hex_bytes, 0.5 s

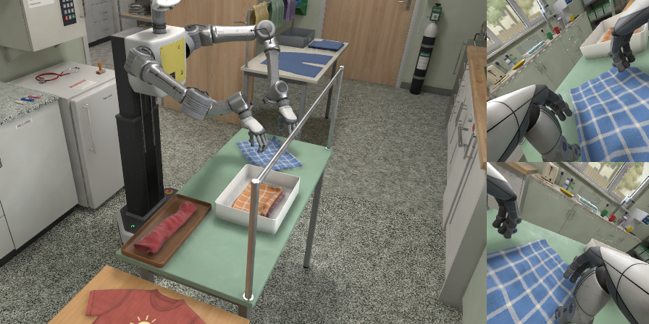R 106 950 1738, 7 100 2, 67 -4 -74, 52, tips 13 17 134, 25 85 135, 7 85 135, -12 85 131. L 245 951 1856, -3 100 -5, -54 2 84, 52, tips 13 -17 134, 25 -85 135, 7 -85 135, -12 -85 131. Base. Camera 1847, 2 51 86, 100 -4 0

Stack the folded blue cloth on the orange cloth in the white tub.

8126BF8537CE80DAE08008008008008008008008008008008008008008D06F486C7F0837A9980D800800800800800800800800800800800800800800800
